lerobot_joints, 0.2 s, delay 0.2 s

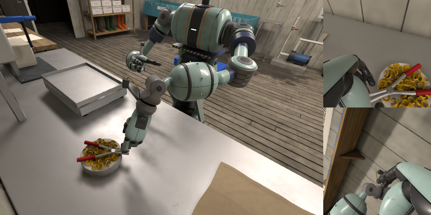R joints 23 26 -35 121 -138 17 -98, 500 28 251, 3 99 11, 98 -6 21, 96, tips 15 -10 123, 23 105 125, 7 104 125, -10 40 66. L joints 82 25 -83 60 66 -63 91, 756 151 93, 7 -52 -85, -72 -62 31, 21, tips 17 -22 107, 17 -72 108, 6 -44 74, -10 -40 66. Torso joints 434. Camera 986 468 532, -64 -47 -61, -64 77 8
{"right_j1.pos": 22.7, "right_j2.pos": 26.5, "right_j3.pos": -35.3, "right_j4.pos": 121.3, "right_j5.pos": -138.5, "right_j6.pos": 16.6, "right_j7.pos": -98.1, "right_grip.pos": 100, "right_thumb_x.pos": 15.3, "right_thumb_y.pos": -10.1, "right_thumb_z.pos": 123.4, "right_index_x.pos": 23.3, "right_index_y.pos": 104.6, "right_index_z.pos": 124.7, "right_middle_x.pos": 6.7, "right_middle_y.pos": 103.8, "right_middle_z.pos": 125.5, "right_ring_x.pos": -9.8, "right_ring_y.pos": 40.5, "right_ring_z.pos": 65.8, "left_j1.pos": 81.8, "left_j2.pos": 25.3, "left_j3.pos": -82.8, "left_j4.pos": 59.9, "left_j5.pos": 65.7, "left_j6.pos": -63.1, "left_j7.pos": 91.0, "left_grip.pos": 21, "left_thumb_x.pos": 17.1, "left_thumb_y.pos": -22.1, "left_thumb_z.pos": 106.5, "left_index_x.pos": 16.6, "left_index_y.pos": -71.7, "left_index_z.pos": 107.9, "left_middle_x.pos": 6.2, "left_middle_y.pos": -43.7, "left_middle_z.pos": 74.3, "left_ring_x.pos": -9.9, "left_ring_y.pos": -40.4, "left_ring_z.pos": 65.7, "t1.pos": 434.5}

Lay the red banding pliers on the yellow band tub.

{"right_j1.pos": 22.7, "right_j2.pos": 26.4, "right_j3.pos": -35.3, "right_j4.pos": 121.2, "right_j5.pos": -138.5, "right_j6.pos": 16.6, "right_j7.pos": -98.2, "right_grip.pos": 100, "right_thumb_x.pos": 15.3, "right_thumb_y.pos": -9.9, "right_thumb_z.pos": 123.5, "right_index_x.pos": 23.2, "right_index_y.pos": 104.5, "right_index_z.pos": 124.8, "right_middle_x.pos": 6.6, "right_middle_y.pos": 104.0, "right_middle_z.pos": 125.5, "right_ring_x.pos": -9.8, "right_ring_y.pos": 40.7, "right_ring_z.pos": 65.5, "left_j1.pos": 84.2, "left_j2.pos": 36.5, "left_j3.pos": -81.1, "left_j4.pos": 79.5, "left_j5.pos": 65.4, "left_j6.pos": -70.4, "left_j7.pos": 97.9, "left_grip.pos": 22, "left_thumb_x.pos": 17.3, "left_thumb_y.pos": -21.8, "left_thumb_z.pos": 107.0, "left_index_x.pos": 16.2, "left_index_y.pos": -71.6, "left_index_z.pos": 108.1, "left_middle_x.pos": 6.2, "left_middle_y.pos": -43.7, "left_middle_z.pos": 74.4, "left_ring_x.pos": -10.0, "left_ring_y.pos": -40.8, "left_ring_z.pos": 65.4, "t1.pos": 434.6}
